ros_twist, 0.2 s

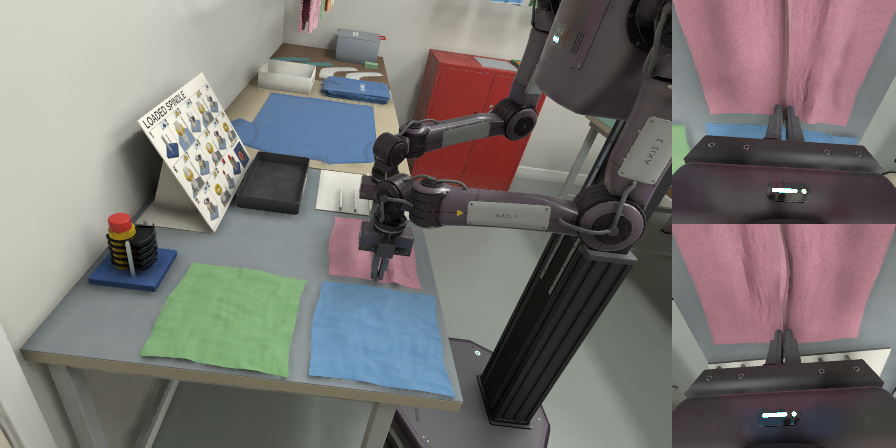R 399 -107 16, 0 0 -100, 100 -1 0, 2. L 402 113 16, 0 0 -100, -100 1 0, 5. Base. Camera 536 840 606, -3 -84 -55, -99 -5 12

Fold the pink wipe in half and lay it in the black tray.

right_twist: {linear: {x: 0.005, y: 0.001, z: 0.087}, angular: {x: 0.00, y: -0.03, z: 0.01}}
right_gripper: {position: 0.004}
left_twist: {linear: {x: 0.007, y: -0.001, z: 0.087}, angular: {x: 0.00, y: 0.01, z: 0.00}}
left_gripper: {position: 0.000}
cmd_vel: {linear: {x: 0.000, y: 0.000}, angular: {z: 0.00}}
